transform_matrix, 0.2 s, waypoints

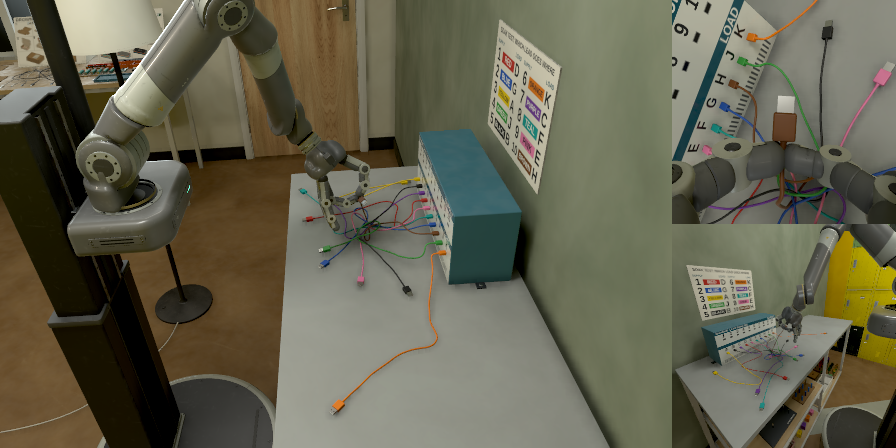R 575 165 182, 62 -26 -74, -78 -34 -53, 0, tips 0 -11 159, 30 95 176, 0 9 161, -30 95 176. Base. Camera 510 -1015 893, 0 83 -55, 100 -4 -5
matrix: 0.120 -0.777 0.618 0.575 -0.902 -0.345 -0.258 0.165 0.414 -0.527 -0.743 0.182; gripper: 0.000; thumb: 0.000 -0.011 0.159; index: 0.030 0.095 0.176; middle: 0.000 0.009 0.161; ring: -0.030 0.095 0.176
base: 0.000 0.000 0.000

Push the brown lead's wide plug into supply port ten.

matrix: 0.255 -0.721 0.645 0.589 -0.858 -0.476 -0.193 0.146 0.446 -0.504 -0.740 0.190; thumb: 0.000 0.005 0.148; middle: 0.000 -0.017 0.142
